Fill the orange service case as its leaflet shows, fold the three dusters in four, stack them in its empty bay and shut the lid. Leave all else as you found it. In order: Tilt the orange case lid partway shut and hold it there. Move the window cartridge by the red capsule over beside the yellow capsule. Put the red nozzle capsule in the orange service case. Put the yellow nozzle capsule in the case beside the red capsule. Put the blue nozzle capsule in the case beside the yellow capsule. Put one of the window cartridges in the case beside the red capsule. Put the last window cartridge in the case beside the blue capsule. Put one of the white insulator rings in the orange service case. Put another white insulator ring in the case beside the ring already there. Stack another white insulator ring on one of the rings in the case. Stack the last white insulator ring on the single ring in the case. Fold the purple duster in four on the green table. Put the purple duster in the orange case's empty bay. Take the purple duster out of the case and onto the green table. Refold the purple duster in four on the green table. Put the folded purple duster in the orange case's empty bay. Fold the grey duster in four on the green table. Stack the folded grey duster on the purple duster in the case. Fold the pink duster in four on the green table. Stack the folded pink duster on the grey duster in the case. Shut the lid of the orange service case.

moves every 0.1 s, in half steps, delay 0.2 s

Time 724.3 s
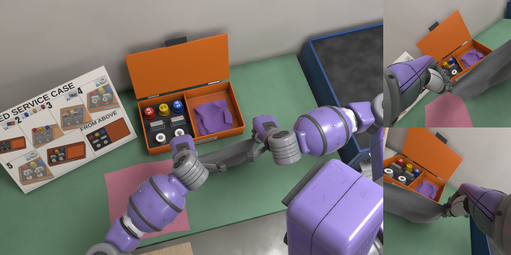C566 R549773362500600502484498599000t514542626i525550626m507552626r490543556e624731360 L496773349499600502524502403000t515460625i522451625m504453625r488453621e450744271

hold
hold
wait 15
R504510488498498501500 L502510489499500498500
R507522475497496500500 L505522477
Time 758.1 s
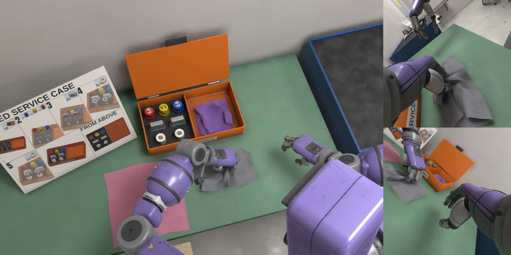C566 R580802360484597520439475575040t515519624i524574625m506574626r490540566e675737329 L525820354500600500403500476000t516457623i521444625m504444625r487448622e465761288

L500488500
L500482500
L500480500e494484502
L500486500
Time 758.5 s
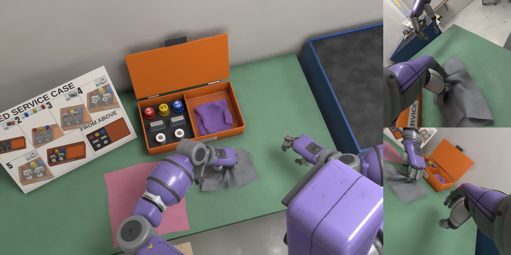C566 R580802360484597520439475575040t515519624i524574625m506574626r490540566e675737329 L525818354500600500403500476000t516457623i521443625m504444625r487448622e465760288

L500494500
hold
hold
L500490500
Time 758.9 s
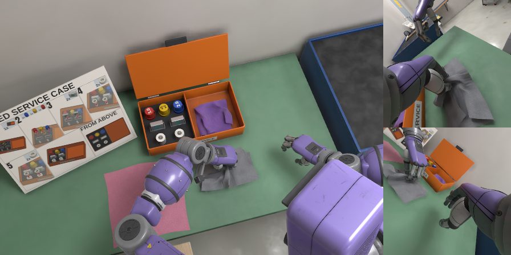C566 R580802360485597520439475575040t515519624i524574625m506574626r490540566e675737329 L525816354500600500403500476000t516457623i521443625m504444625r487448622e464758289

L500480500
L500484500
hold
hold
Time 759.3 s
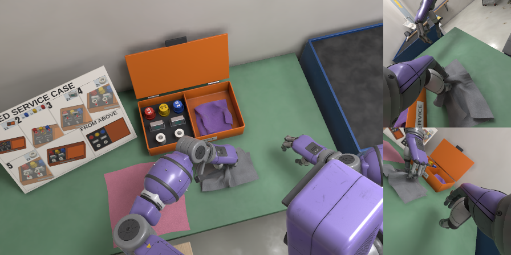C566 R580802360484597520439475575040t515519624i524574625m506574626r490540566e675737329 L525813354500600500403500476000t516457623i521443625m504444625r487448622e464757289

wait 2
L500490500
L500480500
L500474500
L500478500
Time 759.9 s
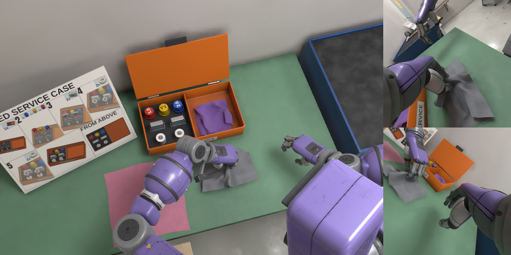C566 R580802360484597520439475575040t515519624i524574625m506574626r490540566e675737329 L525811354500600500403500476000t516457623i521443625m504444625r487448622e463756289

L500486500
hold
hold
hold
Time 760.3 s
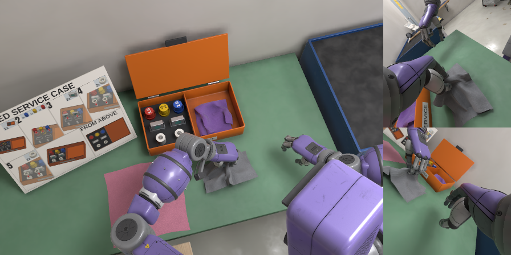C566 R580802360484597520439475575040t515519624i524574625m506574626r490540566e675737329 L525808354500600500403500476000t516457623i521443625m504444625r487448622e463755289

L500484503499494498500
L499466506500488497500
L499456506502488499500
L498456504500490500500
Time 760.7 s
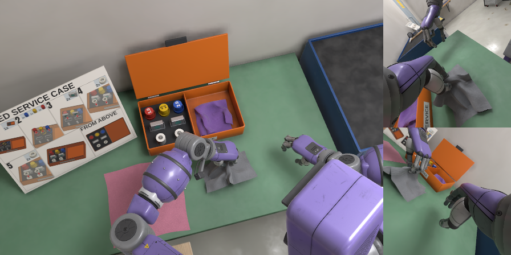C566 R580802360484597520439475575040t515519624i524574625m506574626r490540566e675737329 L525803355501600501404502471000t516457623i521443625m504444625r487448622e462754288

L499456506500484500500
L500458507500476500500
L502468506499470498500e488478494
L501478509500468497500
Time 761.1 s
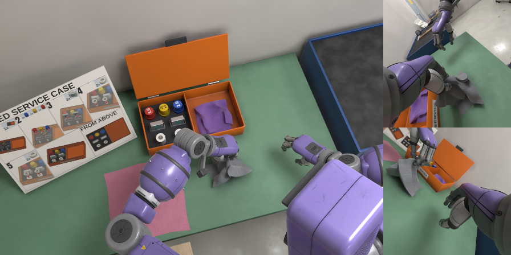C566 R580802360484597520439475575040t515519624i524574625m506574626r490540566e675737329 L525794356501600501409501458000t516457623i521443625m504444625r487448622e460750288

L501488509502466499500
L501492509500466500500
L501494509500466500500
L501494509500466500500
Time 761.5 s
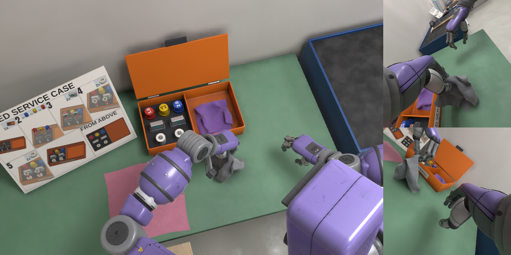C566 R580802360484597520439475575040t515519624i524574625m506574626r490540566e675737329 L526792358502600501421502439000t516457623i521444625m504444625r487448622e458747286

L501494509500466500500
L501494509500466500500
L501496509500466500500
L503496510500466500500
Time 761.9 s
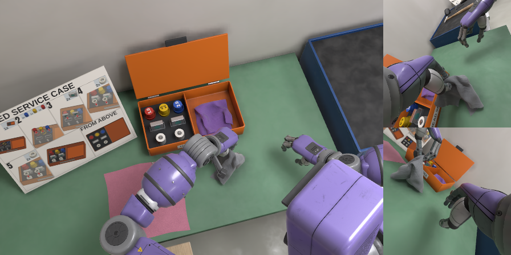C566 R580802360485597520439475575040t515519624i524574625m506574626r490540566e675737329 L526790359501600502438502421000t516457623i521444625m504444625r487448622e458747286

L503496510500466500500
L501498512500466500500e509498513
L499498513500466500500
L500498514501466502500
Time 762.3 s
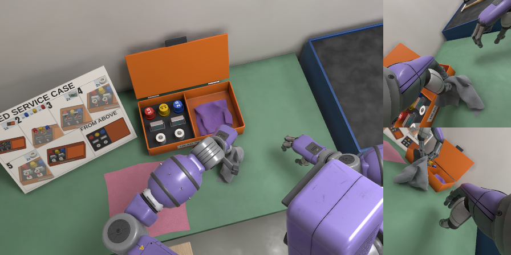C566 R580802360485597520439475575040t515519624i524574625m506574626r490540566e675737329 L526790362501600502460502409000t516457623i521444625m504444625r487448622e460747288

L500500514500466500500
L500500514500466500500
L502500516500466500500
L502500516501466502500
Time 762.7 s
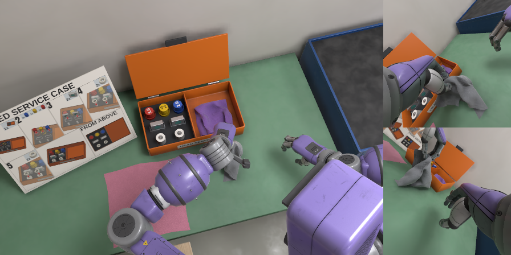C566 R580802360485597520439475575040t515519624i524574625m506574626r490540566e674737329 L526790365501600502484502401000t516457623i521444625m504444625r487448622e463749292

L500500514501466502500
L500500514498466501500
L500500517498466501500
L499500516500470500500e523498525
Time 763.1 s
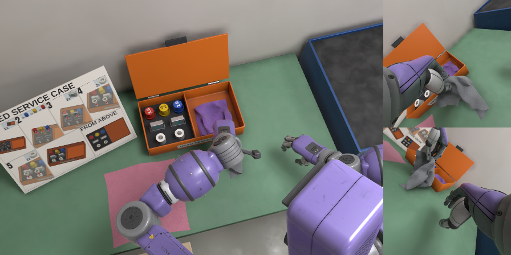C566 R580802360485597520439475575040t515519624i524574625m506574626r490540566e674737329 L526790368500600502512502401000t516457622i521444625m504444625r487448622e468750297

L501500509500480500500
hold
hold
hold
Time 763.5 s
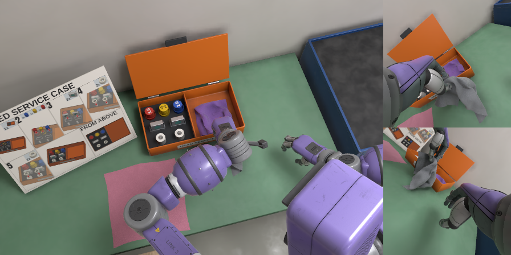C566 R580802360485597520439475575040t515519624i524574625m506574626r490540566e675737329 L526790370500600502524502403000t516457622i521444625m504444625r487448622e471750301

hold
hold
hold
R497498500501496502500t500503500i500499500m500498500 L499482491500504500500
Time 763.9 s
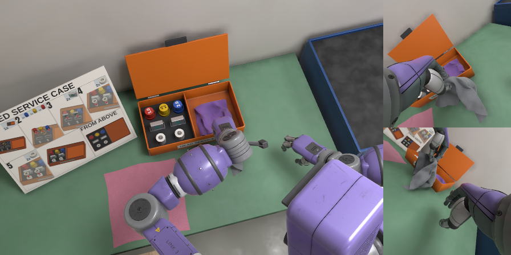C566 R580802360484597520439475575040t515519624i524574625m506574626r490540566e675737329 L526790370500600502524502403000t516457622i521444625m504444625r487448622e471750301

R493498497503494505500t500505500i500496500m500495500 L497464482503510500500
R493496497505494507500 L495454479503512500500
R492498496505494504500i500496500 L498456480500514500500
R493496497505494504500t500504499i500499500m500498499 L496454481500514500500
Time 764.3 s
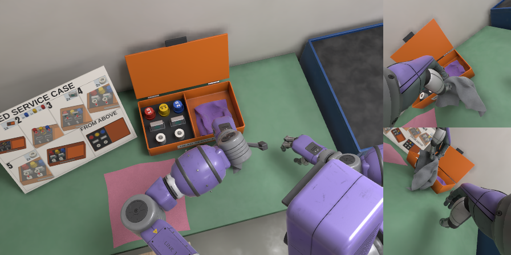C566 R579801360481596522437471572033t515523624i524571625m506570626r490540566e675737328 L526784367500600503518503402000t516457622i521444625m504444625r487448622e468748299

R493496497503492505500t500501500i500499500m500499500 L498454480500516500500
R493498497505492507500 L495454479500520500500
R493498497506494505500 L495456479500526500500
R493498497505494504500t500499500 L493462480502530499500e473474472
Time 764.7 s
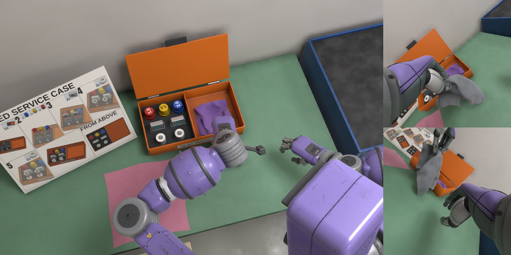C566 R577801359477594524435467568029t515525624i524570625m506569625r490540566e676738328 L525774363500600503506503400000t516457622i521443625m504444625r487448622e464743296

R492496499503492505500 L492464481502534499500
R492496499503492505500m500501500 L493468483502534499500
R493498497503494505500 L492472486500534500500
R493498497505494504500 L492470486500534500500
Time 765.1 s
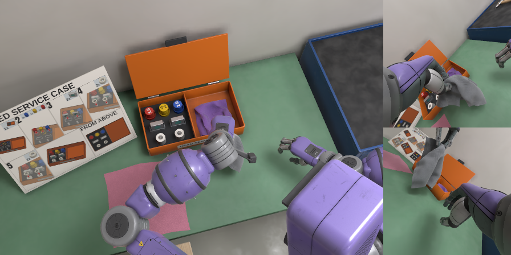C566 R575800359473593525432463563030t515524624i524569625m506569625r490540566e676738327 L524766359501600504483505402000t516457622i521443625m504444625r487448622e459739290

R493498497505492504500 L492472486500534500500
R492498496503492505500 L492474486502534499500
R493498497503494505500 L492478486502532499500
R492496499503494505500 L494480487499532498500
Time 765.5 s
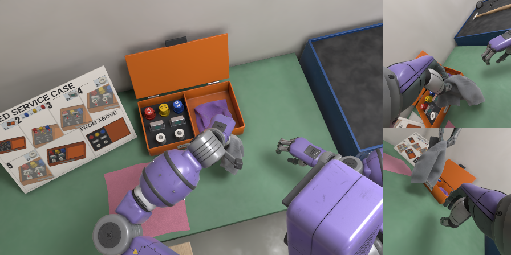C566 R574799358468591527430458559030t515524624i524569625m506570626r490540566e676738327 L522760356502600505459505409000t516457622i521443625m504444625r487448622e456737286

R492496499503492505500 L495482489499534498500
R492498499503492505500 L496486491500534500500
R493498497503492505500 L496488491500534500500
R493498497503492505500 L496490491500532500500
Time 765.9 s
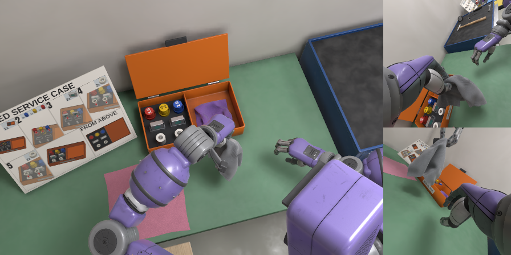C566 R572799358464589528429455554030t515524624i524569625m506570626r490540566e676738327 L521757353503600504438506422000t516457622i521443625m504444625r487448622e455736284

R493498497503492505500 L496492491500534500500
R492498499502492506500 L497496492500534500500
R492498499501492504500 L498496494500534500500
R492498499502492503500 L500496493500534500500
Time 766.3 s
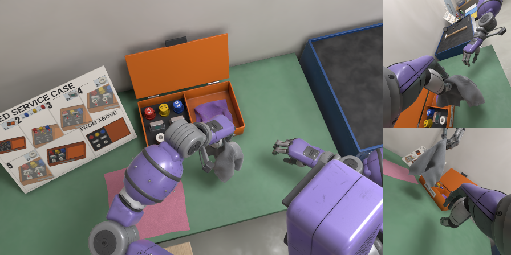C566 R570798358458587527428450548030t515524624i524569625m506570626r490540566e676739326 L520755351505600504419506442000t516457622i521443625m504444625r487448622e455737284

R492498499503492505500 L500496493498534501500
R492498499503492505500 L498498494498532501500e508496514
R492498499503492505500 L498496494500534500500
R490496497503492505500 L497496492500534500500
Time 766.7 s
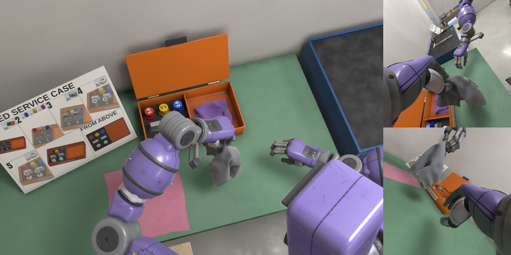C566 R568798357455585527427448543030t515524624i524569625m506570626r490540566e676739326 L520754350505600502408505461000t516457622i521443625m504444625r487448622e457737287

R493496497503492505500 L497496492500534500500
R493498497503492505500 L500498493500534500500
R493500497502494503500 L500498493498532501500
R494498499500496503500 L499498496498520501500
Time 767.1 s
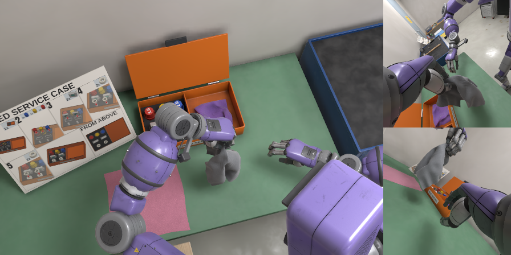C566 R566797357450583526426444537030t515524624i524569625m506570626r490540566e676740326 L520753348506600501401506488000t516457622i521443625m504445625r487448622e459737290

hold
hold
hold
hold
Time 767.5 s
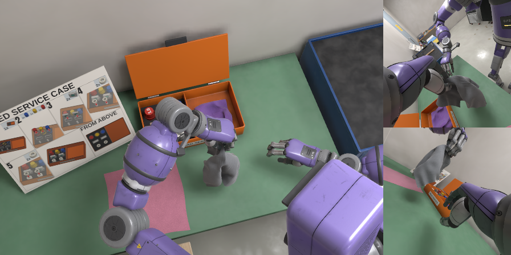C566 R566797357449582525426443536030t515524624i524569625m506570626r490540566e676740327 L519753348505600500400505493000t516457622i521443625m504445625r487448622e460737292

hold
hold
hold
hold
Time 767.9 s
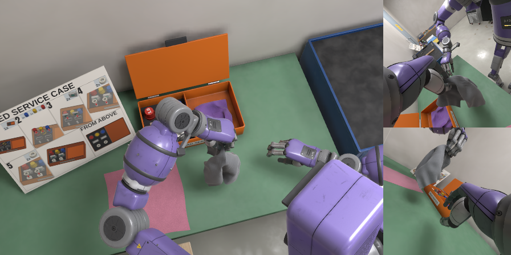C566 R566797357449582525426443536030t515524624i524569625m506570626r490540566e676740327 L519753348505600500400505493000t516457622i521443625m504445625r487448622e460737292

hold
hold
hold
hold
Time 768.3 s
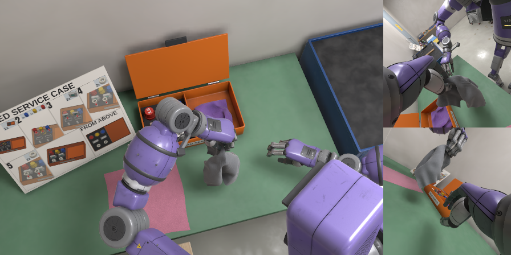C566 R566797357449582525426443536030t515524624i524569625m506570626r490540566e676740327 L519753348505600500400505493000t516457622i521443625m504445625r487448622e460737292

hold
hold
hold
hold
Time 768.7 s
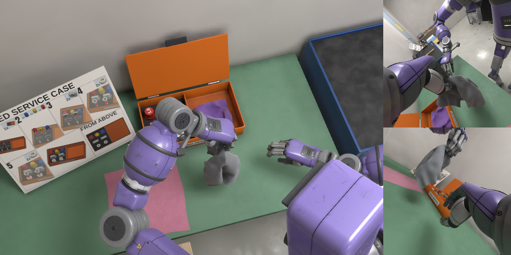C566 R566797357449582525426443536030t515524624i524569625m506570626r490540566e676740327 L519753348505600500400505493000t516457622i521443625m504445625r487448622e460737292

hold
hold
hold
hold
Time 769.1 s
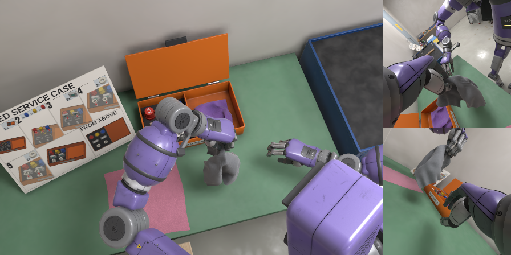C566 R566797357449582525426443536030t515524624i524569625m506570626r490540566e676740327 L519753348505600500400505493000t516457622i521443625m504445625r487448622e460737292

hold
hold
hold
hold
hold
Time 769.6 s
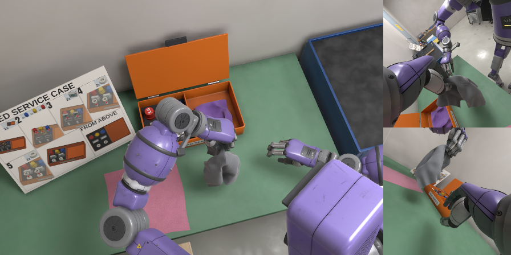C566 R566797357449582525426443536030t515524624i524569625m506570626r490540566e676740327 L519753348505600500400505493000t516457622i521443625m504445625r487448622e460737292

hold
hold
R494500502488498504500t500501500i500499500m500499500
R488500501475498506500t501504499m500498499
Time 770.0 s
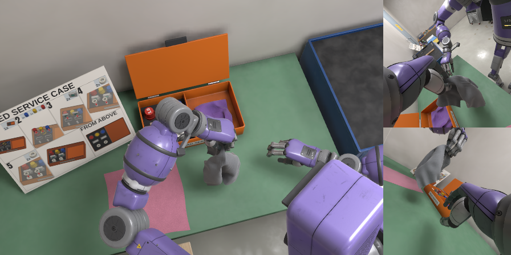C566 R566797357449582525426443536030t515524624i524569625m506570626r490540566e676740327 L519753348505600500400505493000t516457622i521443625m504445625r487448622e460737292

R487500502469500508500t500501500m500499500e490496514
R488500504469500508500t500503499m500498499
R488500504466498507500t500507499i500497500m500496499r500500498
R487500502466498507500t501511498i500495499m500494498r500500497
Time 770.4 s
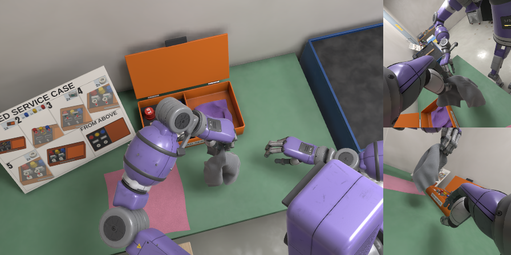C566 R563797356444583505429449548026t515527624i523568625m506568625r490540566e674740329 L519753348505600500400505493000t516457622i521443625m504445625r487448622e460737292

R488502504469500508500t500497501i500500501m500501501r500500501
R488502504469500508500
R488502501469498508500i500503501
R487500502469498508500m500502500
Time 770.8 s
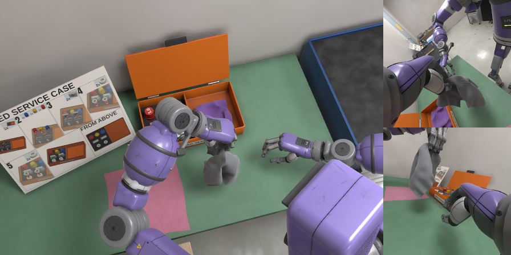C566 R560797356440579487431457558023t515529624i524567626m506567625r490540566e672741331 L519753348505600500400505493000t516457622i521443625m504445625r487448622e460737292

R488502504467500506500
R487502502469500508500
R488504501469498508500
R488504501469498508500
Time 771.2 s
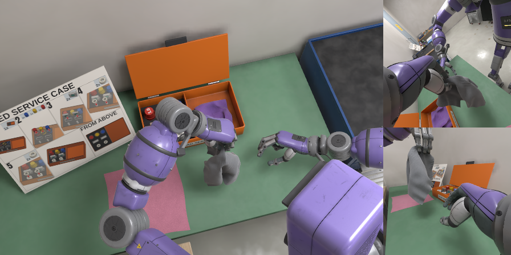C566 R557797356436569467432469567028t515526624i524568626m506568625r490540566e669743334 L519753348505600500400505493000t516457622i521443625m504445625r487448622e460737292

R487502502466500507500
R487504502466500507500
R487504502469498508500
R487504502469498508500
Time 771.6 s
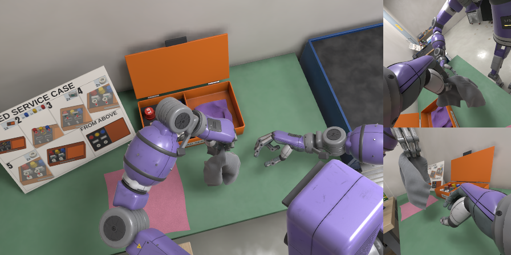C566 R554797355433557453433481572028t515526624i524568626m507569625r490540566e666746336 L519753348505600500400505493000t516457622i521443625m504445625r487448622e460737292

R487504502469500508500
R487504499467500506500
R487504499467500506500
R486504500469498508500
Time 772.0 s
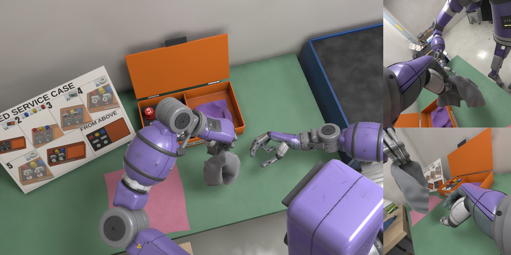C566 R551797355431539439433496574028t515526624i524568626m507569625r490540566e662749339 L519753348505600500400505493000t516457622i521443625m504445625r487448622e460737292

R487506499469498508500
R486506498469500508500
R484504499467500506500
R484504499469498508500
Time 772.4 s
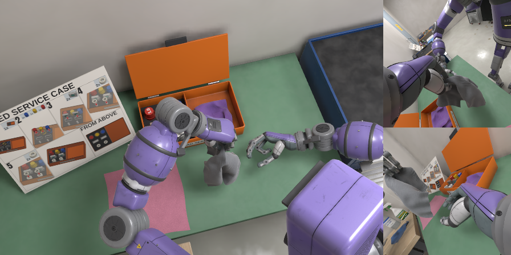C566 R549798355430522432432508573028t515526624i524568626m507569625r490540566e658753341 L519753348505600500400505493000t516457622i521443625m504445625r487448622e460737292

R483504497469498508500
R484506494469500508500e481528501
R480504492467500506500e480528499
R475504488469500508500
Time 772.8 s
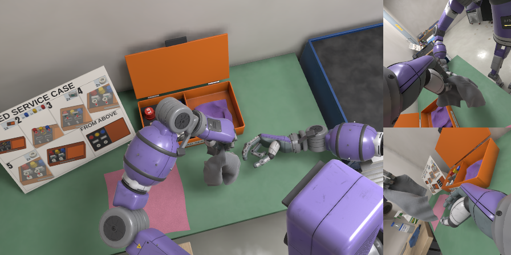C566 R545798354430499429431523568028t515526624i524568626m507569625r490540566e653758342 L519753348505600500400505493000t516457622i521443625m504445625r487448622e460737292

R467500481481500504500
R464500474
R476498480
hold
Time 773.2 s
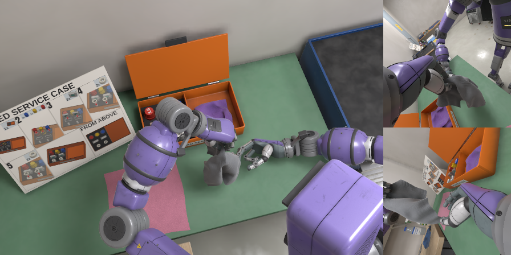C566 R539797350430489429430529565028t515526624i524568626m507569625r490540566e649762342 L519753348505600500400505493000t516457622i521443625m504445625r487448622e460737292

R500500500
hold
hold
hold
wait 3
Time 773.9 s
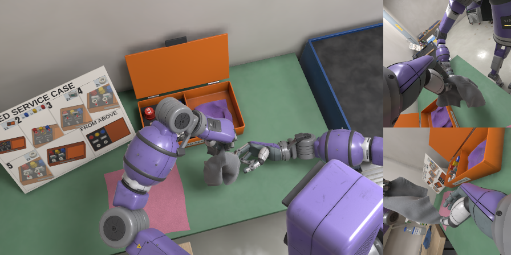C566 R538797349430489429430529565028t515526624i524568626m507569625r490540566e649763342 L519753348505600500400505493000t516457622i521443625m504445625r487448622e460737292

R495498489
R488496479
R487496475
R487496475
R487494475
R489494478
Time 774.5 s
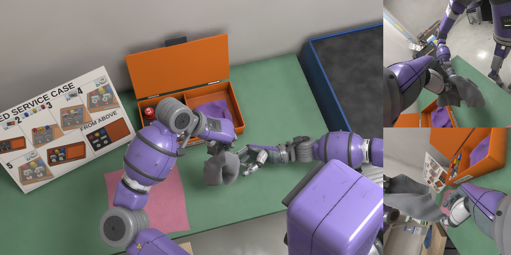C566 R536797345430489429430529565028t515526624i524568626m507569625r490540566e649764341 L519753348505600500400505493000t516457622i521443625m504445625r487448622e460737292

R494496485
hold
hold
hold
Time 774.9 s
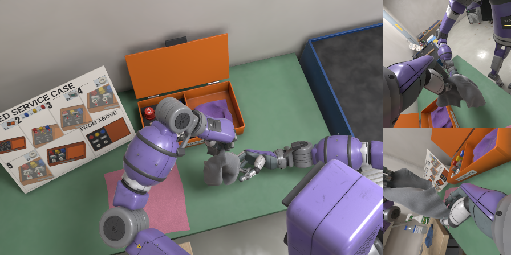C566 R534796341430489429430529565028t515526624i524568626m507569625r490540566e649764341 L519753348505600500400505493000t516457622i521443625m504445625r487448622e460737292

Rt500505500i500494500m500495500
hold
Rt500505500i500493500m500495500
Rt500504500i500493499m500495500
Rt500504500i500494499m500495500
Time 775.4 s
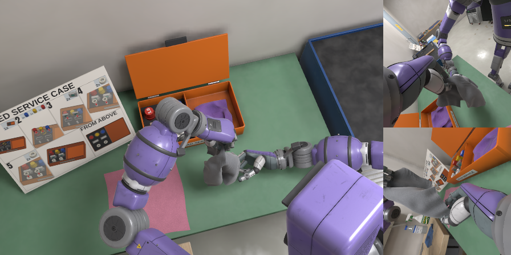C566 R534796341430489429430529565018t515530624i524562626m506564625r490540566e649764341 L519753348505600500400505493000t516457622i521443625m504445625r487448622e460737292

Rt500504500i500494500m500495500
Rt500504500i500496500m500495500
Rt500504500i500495500m500495500
Rt500504500i500495500m500495500
